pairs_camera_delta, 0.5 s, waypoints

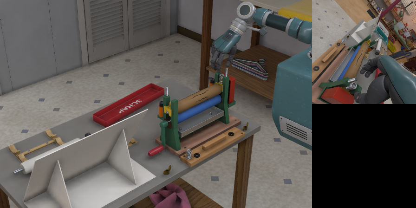R 260 -148 1909, -9 80 60, -75 34 -56, 44, tips 15 17 125, 24 76 126, 6 76 125, -10 40 66, -22 39 59. Base. Camera 1116, -1 -86 -51

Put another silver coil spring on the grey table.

position x=-1 y=+22 z=+15 rotation rx=+0.3 ry=-0.1 rz=+0.3 grip=-14 thumb thumb_x=+0 thumb_y=+8 thumb_z=+0 index index_x=+0 index_y=-9 index_z=+0 middle middle_x=+0 middle_y=-7 middle_z=+0 ring ring_x=+0 ring_y=+0 ring_z=+0 little little_x=+1 little_y=+0 little_z=+0 | base forward=+0 left=+0 turn_left=+0.0
